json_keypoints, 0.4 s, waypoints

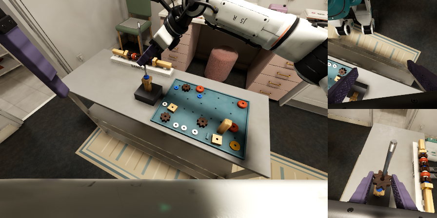R 585 83 974, 23 63 -74, 94 -34 0, 46. L 300 270 1084, 0 0 -100, -11 99 0, 128. Camera 142 0 1258, 57 0 -82, 0 -100 0
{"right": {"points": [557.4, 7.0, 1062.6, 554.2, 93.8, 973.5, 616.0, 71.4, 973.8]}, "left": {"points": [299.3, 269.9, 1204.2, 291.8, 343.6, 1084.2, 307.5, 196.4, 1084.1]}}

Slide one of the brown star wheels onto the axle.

{"right": {"points": [557.2, 6.5, 998.7, 558.6, 91.6, 909.6, 611.4, 72.4, 909.8]}}
